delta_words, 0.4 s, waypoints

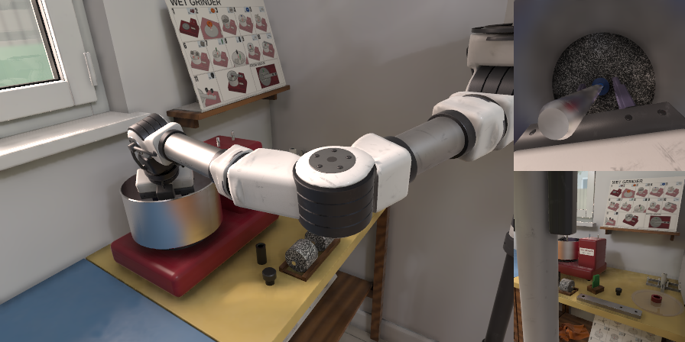R -219 363 697, -6 90 44, 99 0 13, 46. Base. Camera 498, -3 38 92, 100 8 0

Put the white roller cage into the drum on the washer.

R right 5 up 147 away 10 B500500500
